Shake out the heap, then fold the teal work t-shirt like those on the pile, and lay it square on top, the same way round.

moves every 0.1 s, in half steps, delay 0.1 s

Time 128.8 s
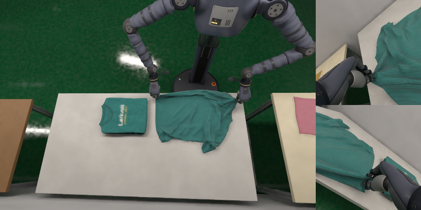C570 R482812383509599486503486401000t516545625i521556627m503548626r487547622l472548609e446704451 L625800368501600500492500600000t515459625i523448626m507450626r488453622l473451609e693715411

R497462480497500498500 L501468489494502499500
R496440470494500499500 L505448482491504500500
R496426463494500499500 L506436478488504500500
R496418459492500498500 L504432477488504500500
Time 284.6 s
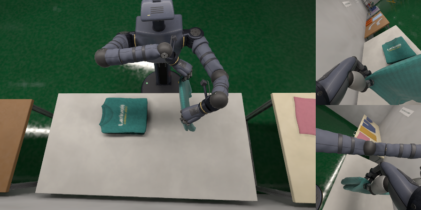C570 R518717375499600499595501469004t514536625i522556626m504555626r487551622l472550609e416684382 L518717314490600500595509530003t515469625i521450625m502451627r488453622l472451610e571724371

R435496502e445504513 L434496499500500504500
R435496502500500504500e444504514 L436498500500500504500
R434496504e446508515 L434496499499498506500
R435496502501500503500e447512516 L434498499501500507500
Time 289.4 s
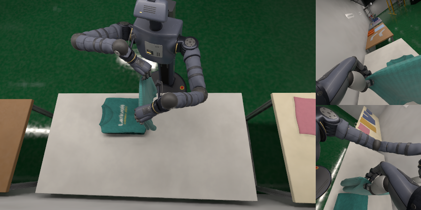C570 R469714376493600500593507465005t514536625i522556626m504555626r487551622l472550609e382690415 L466715315478598501594521527003t515468625i521450626m502451627r488453622l472451610e545731348

R532500495500490500500 L555500492501490498500 B500500477
R532500495500492500500 L552500493501492498500 B500500477
R530500496500492500500 L550500493500492500500 B500500478
R528500495500492500500 L549500495500490500500 B500500479
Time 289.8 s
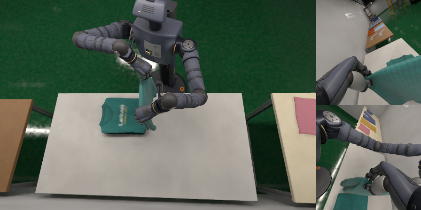C570 R470714376493600500593507465005t514536625i522556626m504555626r487551622l472550609e384690418 L467714315479598501594520526003t515468625i521450626m502451627r488453622l472451610e544732345

R530500496500492500500 L550500493500490500500 B500500480
R530500496500492500500 L547500494500492500500 B500500481
R527500497500492500500 L545500493500492500500 B500500482
R525500496501492498500 L542502494501492498500 B500500482
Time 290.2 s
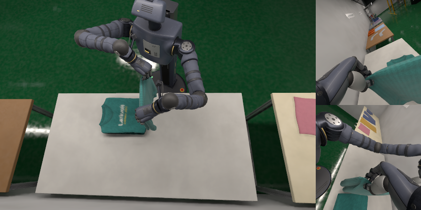C570 R470714376493600500593507465005t514536625i522556626m504555626r487551622l472550609e386690420 L468714315478598501594521527003t515468625i521450626m502451627r488453622l472451610e545734343

R524500498501492498500 L540502495501492498500 B500500483
R522500498500494500500e519492490 L537500496500494500500 B500500485
R523500497500494500500 L537500496500494500500 B500500487
R523500497500494500500 L537500496500494500500 B500500488
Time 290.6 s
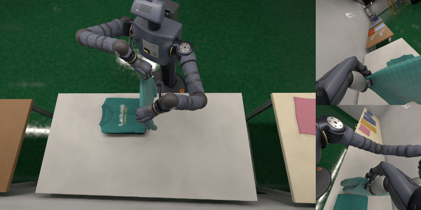C570 R471714376493600500594506466005t514536625i522556626m504555626r487551622l472550609e387690422 L468715315478598501594520528003t515468625i521450626m502451627r488453622l472451610e545735341

R520502497500496500500 L534500496500494500500 B500500489
R515502497500496500500 L528500495500494500500 B500500490
R514500499500496500500 L523500497 B500500492
R513500501500496500500 L522500498501496498500 B500500494
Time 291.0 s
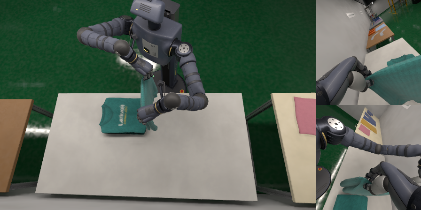C570 R471715376494600500594506467005t514536625i522556626m504555626r487551622l472550609e389690423 L470714315478598501594521528003t515468625i521450626m502451627r488453622l472451610e546735341

R512500500 L522500498 B500500495
R510500499500498500500 L517500498500496500500
R508500498 L513502498 B500500498
R507502499502498501500 L511500497
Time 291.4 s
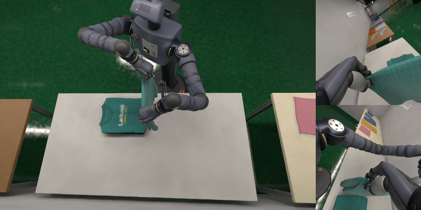C570 R472714376494600499594506468005t514536625i522556626m504555626r487551622l472550609e390690423 L471714315478598501593520530003t515468625i521450626m502451627r488453622l472451610e547735341

L508500498
R504500500 L507500499
hold
L503500499
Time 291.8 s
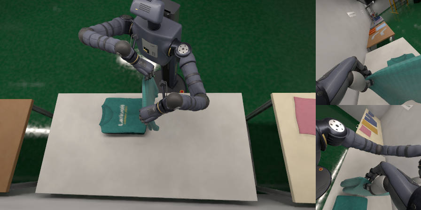C570 R473714375493600500595506468005t514536625i522556626m504555626r487551622l472550609e391690422 L472715314478598501593520530003t515468625i521450626m502451627r488453622l472451610e548736341

hold
hold
R500500500500500500500 L500500500
hold
hold
hold
hold
hold
hold
hold
hold
hold
hold
hold
hold
hold
Rr501495498
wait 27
R487500502 L488500500499500502500
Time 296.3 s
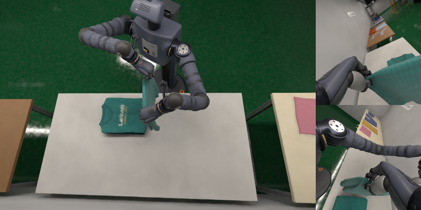C570 R473714375494600500595506468005t514536625i522556626m504555626r488551623l472550609e391690422 L473714315478598501593520530003t515468625i521450626m502451627r488453622l472451610e548736341

R471500502 L474500501
R455500502501500503500 L456500501501500503500
R444500501 L443498500500500504500
R438500500501500503500 L441500499499500506500
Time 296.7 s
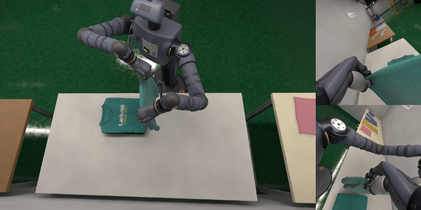C570 R466714376492600500595507469005t514536625i522556626m504555626r488551623l472550609e385692425 L466714315476597501593522530003t515468625i521450626m502451627r488453622l472451610e542736340

R438500500e467508523 L441502499499498506500
R442500502501500503500 L443500500502498505500
R441498503500500504500 L442498502502500505500
R439500502 L440500501499500506500
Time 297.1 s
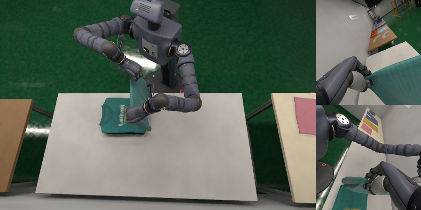C570 R451714375490600500595509469005t514536625i522556626m504555626r488551623l472550609e378694429 L451714315472596501592526530003t515468625i521450626m502451627r488453622l472451610e533735338

R440500501 L440500501499500506500
R440500501501500503500 L441500499499500506500
R439498502e477504524 L441500499499498506500
R441498503501500503500 L443498500499498506500
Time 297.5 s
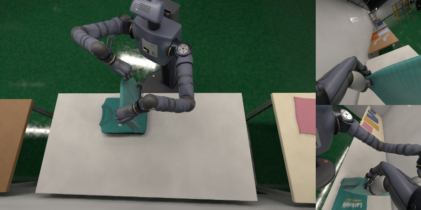C570 R438715375489599500595510469005t514536625i522556626m504555626r488551623l472550609e373697434 L437715314468595501590530530003t515468625i521450626m502451627r488453622l472451610e525735338

R441498503500500504500 L442498502499500506500
R440500501 L442500502499500506500
R440500501501502503500 L443500500500500504500
R440500501501502503500t504530487 L441500499500498504500
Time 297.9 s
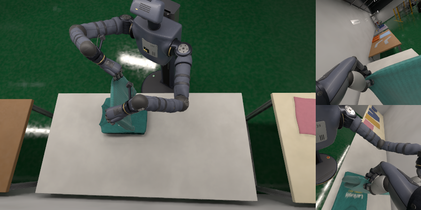C570 R426715375488599500594512469005t514536625i522556626m504555626r488551623l472550609e368699438 L426715315465594500589533530003t515468625i521450626m502451627r488453622l472451610e515735339

R440498501500500504500 L440500501501498507500
R439498502e487502518 L442500502501500507500
R441500503500500504500e488498521 L440498501499500506500
R439500502 L441498499499500506500
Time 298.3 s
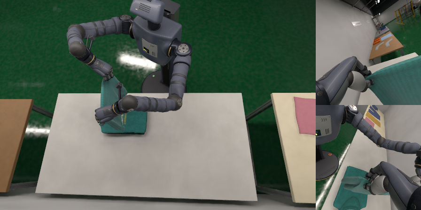C570 R413715375486599500594514469004t514536625i522556626m504555626r488551623l472550609e365701442 L413715315461592501588537531003t515468625i521450626m502451627r488453622l472451610e506733340

R439498502501500503500 L440500501499500506500
R438500500501500503500 L440500501498500508500
R438500500500500504500 L441500499500500509500
R440500501500500504500 L441500499501498507500
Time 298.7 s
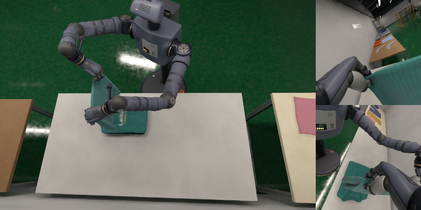C570 R397715375483599500594516469004t514536625i522556626m504555626r488551623l472550609e363702445 L397715315456590501586541530003t515468625i521450626m502451627r488453622l472451610e497732343

R440500501500500504500 L440500501499498506500
R439500502500502504500 L442500502499500506500
R441500503500502504500e496496507 L443502500499500506500
R442500502500500504500e499494506 L443500500499500506500
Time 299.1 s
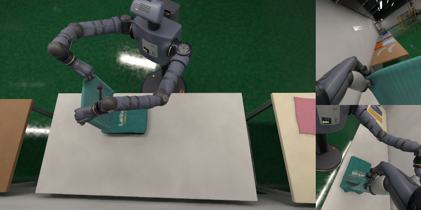C570 R384715376481598500593518469004t514536625i522556626m504555625r488551623l472550609e362703446 L384715315453588500584545530003t515468625i521450626m502451627r488453622l472451610e487729347

R443502500e500494504 L444502501501500507500
R440508501501500503500e499502502 L443508500501498507500
R439516502 L441516499499498506500
R447526500 L447528500499500506500e467490523
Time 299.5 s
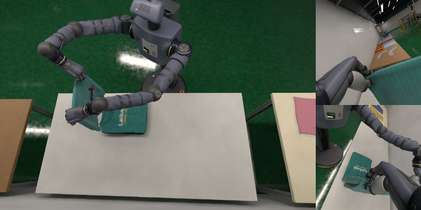C570 R373716376480598500593519469004t514536625i522556626m504555625r488551623l472550609e361703447 L373716315449586501582548531003t515468625i521450626m502451627r488453622l472451610e477725354

R459536500 L461534501e483498514
R477546501 L480544498e503512499
R493552501 L492550498e514526492
R500546500e486526513 L499548497e513532489
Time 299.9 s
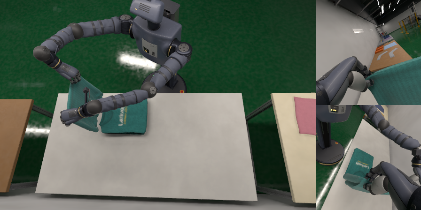C570 R365725376480598500593519469004t514536625i522556626m504555625r488551623l472550609e358708449 L365725315448585500581550531003t515468625i521450626m502451627r488453622l472451610e476727355

R500538500e492524509 L500538500
R499524502 L503524499
L503504499
hold
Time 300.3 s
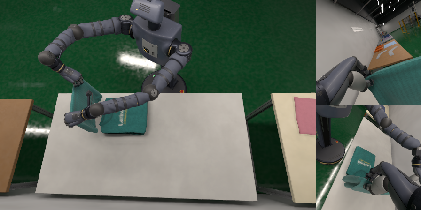C570 R364732376480598500593519469004t514536625i522556626m504555625r488551623l472550609e357711450 L364732315448585500581550531003t515468625i521450626m502451627r488453622l472451610e477731354

hold
hold
hold
hold
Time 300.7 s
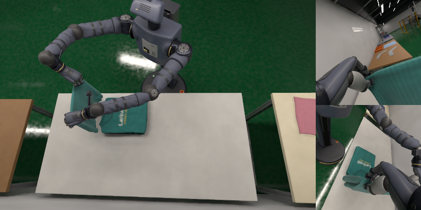C570 R365732376480598500593519469004t514536625i522556626m504555625r488551623l472550609e357711450 L365732315447585500581550531003t515468625i521450626m502451627r488453622l472451610e477731354

hold
hold
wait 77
R514500499 L515500497
R529504498501502503500 L527502497
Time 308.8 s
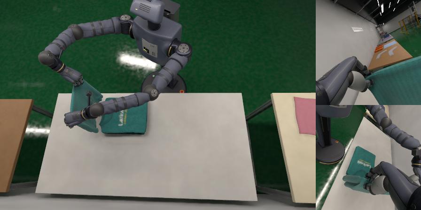C570 R365732376480598500593519469004t514536625i522556626m504555625r488551623l472550609e357711450 L365732315448585500581550531003t515468625i521450626m502451627r488453622l472451610e478732353

R543506497 L542506494501500503500
R552508497500502504500 L554510494
R555512496 L559512494
R555514496501500503500 L557514497
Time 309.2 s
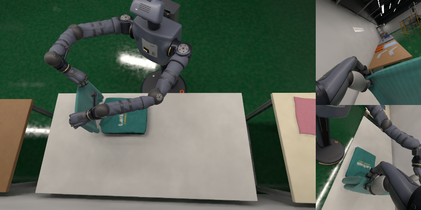C570 R375734375477597500592522469004t514536625i522556626m504555625r488551623l472550609e357712450 L375734314446584500580551531003t515468625i521450626m502451627r488453622l472451610e488738347

R552516497501500503500 L552516497
R551518499 L550518496
R549522498500502504500e501500498 L550520496e553522484
R549524498 L549524498501500498500
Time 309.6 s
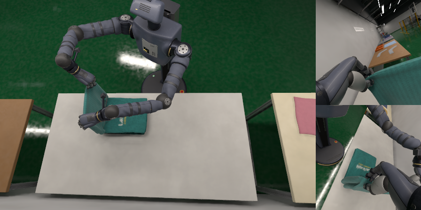C570 R386738374475597500592524469004t514536625i522556626m504555625r488551623l472550609e357713449 L385738313446584500580551531003t515468625i521450626m502451627r488453622l472451610e499744343

R548526500500500504500 L549526498
R547530501500500504500i498485494 L548530500501500498500
R546532500500500504500 L546532500499500497500
R546534500500500504500 L546534500
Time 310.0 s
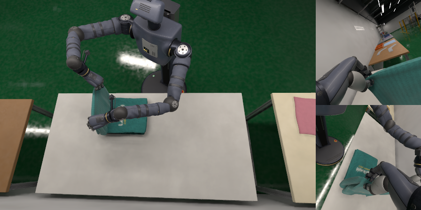C570 R394743374472596500591527469004t514536625i522555626m504555625r488551623l472550609e358714447 L394743313447585500581550531003t515468625i521450626m502451627r488453622l472451610e509750342

R545536502 L544538499501500498500
R543538501500502504500 L544538499
R543540501e506506485 L543538501501502498500
R543540501500500504500e505506487 L543540501
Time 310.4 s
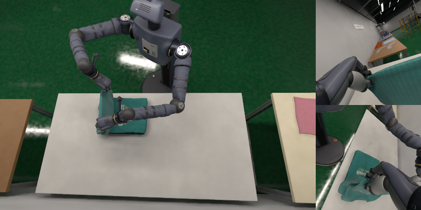C570 R403751374469595500590530468004t514536625i523555626m504555625r488551623l472550609e359716445 L403751313448585500581550531003t515468625i521450626m502451627r488453622l472451610e518756342

R543540501500500504500e507508483 L543540501499500497500
R545538502500500504500e507508483 L543538501
R543538501500500504500e512504479 L541538500501500498500
R543538501500500504500 L541538500
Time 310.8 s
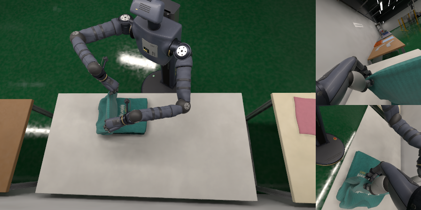C570 R413761374465594500589533469004t514535625i523555626m504554625r488551623l472550609e360718441 L413761313449586500582549531003t515468625i521450626m502451627r488453622l472451610e528760343

R541538500499500506500 L541538500
R541538500499500506500 L541538500
R542540503501500507500 L541538500
R542540503 L541538500
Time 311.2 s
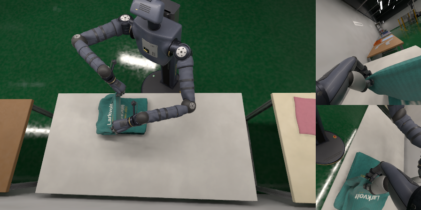C570 R420768374461592500588537469004t514535625i523555626m504554625r488551623l472550609e364719435 L420768313449586500582549531003t515468625i521450626m502451627r488453622l472451610e536764346

R540540502500500504500 L538540501
R540542502501500507500 L538540501
R540542502501500507500 L538540501e541504514
R541540500499500506500 L540540502
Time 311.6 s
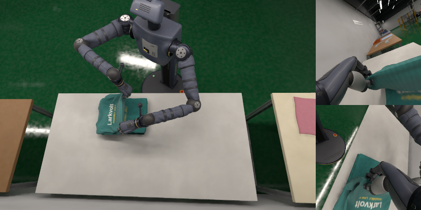C570 R428776374457590501586541469004t514535625i523555626m504554625r488551623l472550609e368722429 L428776313449586500582549531003t515468625i521450626m502451627r488453622l472451610e545767349

R541540500499500506500 L541540500
R542542503499500506500 L538540501
R542540503500500504500 L538538501
R540540502500500504500 L541538500
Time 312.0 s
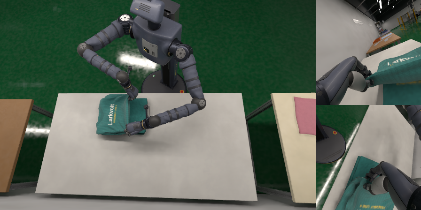C570 R437786374453588500584545469004t514535625i523555626m504554625r488551623l472550609e374725423 L437786313449586500582549531003t515468625i521450626m502451627r488453622l472451610e553768352

R540538502499502506500e534508469 L540538502499500502500
R542538503499502506500e539506467 L540538502501500503500
R545540502500500504500 L541538500501502503500
R542538503500500504500 L541538500501502503500
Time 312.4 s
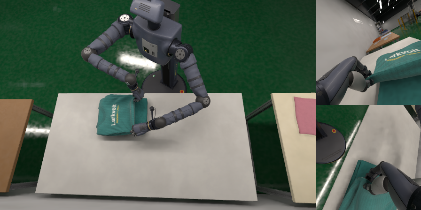C570 R445794374449586500581549468004t514535625i523555626m504554625r488551623l472550609e381727416 L445795313448585500581550531003t515468625i521450626m502451627r488453622l472451610e560771356

R534530501500500504500 L532528500
R524522502 L524520502
R514512503 L513510501500500500500
R507504504500500500500
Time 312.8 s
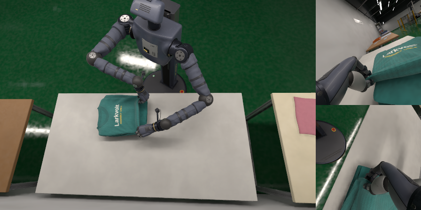C570 R450799374447585500580551468004t514535625i523555626m504554625r488551623l472550609e386729413 L450799313447585500580551531003t515468625i521450626m502451627r488453622l472451610e563772359

L501500503
hold
hold
R506504501501500503500 L505502503501500503500
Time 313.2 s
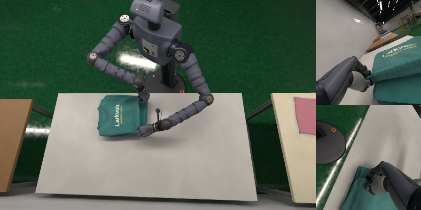C570 R450799374446584500580551468004t514535625i523555626m504554625r488551623l472550609e386729412 L450799313447585500580551531003t515468625i521450626m502451627r488453622l472451610e563772359

R510510503499500506500 L508508502501500507500
R514514503499500511500 L512512502499502511500
R517516503499500513500 L516514504499502513500
R520516502501500514500 L516516504501500514500
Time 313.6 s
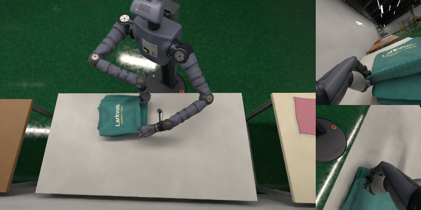C570 R452802374440580500576556468004t514535625i523555626m504554625r488551623l472550609e391729410 L452802313440580500577557531003t515468625i521450626m502451627r488453622l472451610e565776363

R519518504501500514500e537512479 L516516504501500514500
R516516504500500512500e528522486 L512514502500500512500e501526526
R511510504500500509500e519522490 L510510503500500509500e501518519
R508506502 Le501510510
